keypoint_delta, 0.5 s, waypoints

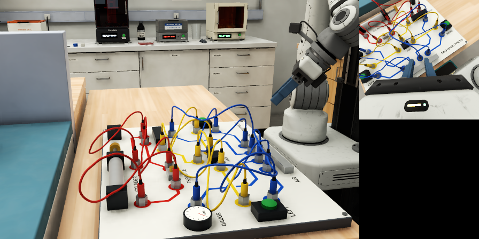R 238 224 855, -60 77 21, 33 0 94, 27. Base. Camera 402, 0 31 95, 100 0 0

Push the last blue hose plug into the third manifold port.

R507438497486501461515501540 B500500500
